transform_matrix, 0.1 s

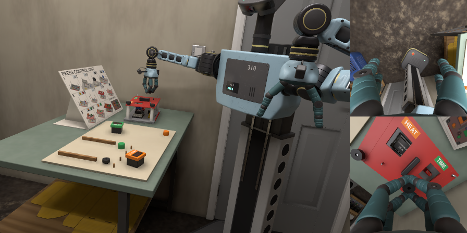R 134 -640 955, 0 0 -100, 6 -100 0, 0, tips 19 -2 129, 19 4 131, -19 3 130, -19 -3 130. L 301 300 1092, 0 0 -100, 48 -88 0, 112, tips 19 66 131, 19 -66 131, -19 -66 131, -19 66 131. Base. Camera 894 606 1237, -59 -76 -28, -80 59 9
right matrix: 0.998 0.060 0.001 0.134 0.060 -0.998 0.003 -0.640 0.001 -0.003 -1.000 0.955; gripper: 0.000; thumb: 0.019 -0.002 0.129; index: 0.019 0.004 0.131; middle: -0.019 0.003 0.130; ring: -0.019 -0.003 0.130
left matrix: 0.879 0.476 -0.001 0.301 0.476 -0.879 -0.003 0.300 -0.002 0.002 -1.000 1.092; gripper: 0.112; thumb: 0.019 0.066 0.131; index: 0.019 -0.066 0.131; middle: -0.019 -0.066 0.131; ring: -0.019 0.066 0.131
base: 0.000 0.000 0.000

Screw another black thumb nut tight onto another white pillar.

right matrix: 0.971 0.241 -0.011 0.074 0.241 -0.971 -0.002 -0.671 -0.011 0.000 -1.000 0.946; thumb: 0.019 0.008 0.124; index: 0.019 -0.016 0.120; middle: -0.019 -0.013 0.120; ring: -0.019 0.015 0.120
